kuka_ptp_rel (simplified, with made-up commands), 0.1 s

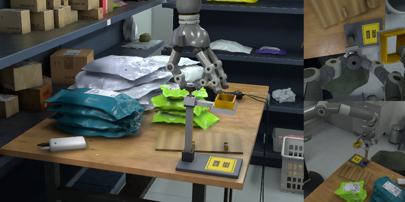R joints -37 57 8 47 -33 96 -166, 600 479 263, -7 0 -100, -100 -1 7, 25, tips 0 -26 175, 30 94 177, 0 22 177, -30 95 176. Torso joints 815. Camera 57 1751 639, 45 -84 -30, -88 -47 1

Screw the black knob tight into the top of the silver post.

PTP_REL {A1 0.01, A2 0.07, A3 0.06, A4 0.25, A5 0.11, A6 -0.42, A7 0.23}
GRIP(10.6)
